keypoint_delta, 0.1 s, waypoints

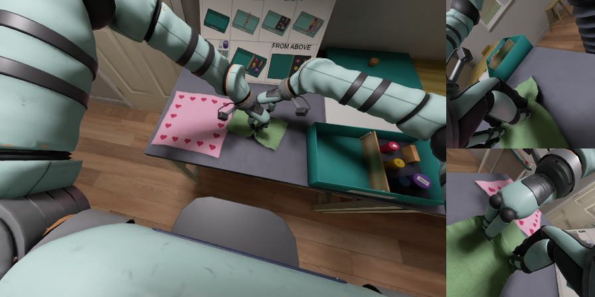R 118 454 338, -2 100 1, -95 -2 31, 0, tips 16 29 104, 18 40 105, 4 36 104. L 96 454 272, 2 100 0, -95 2 31, 0, tips 12 -28 105, 18 -40 105, 4 -41 106. Base. Head 13 54. Camera 489, -4 91 40, 100 5 0

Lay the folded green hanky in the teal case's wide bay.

R500501501501499498501499498t502536480i496475485m501491493 L500500501495501500503501497t506462478i496524485m500514492 B500501500
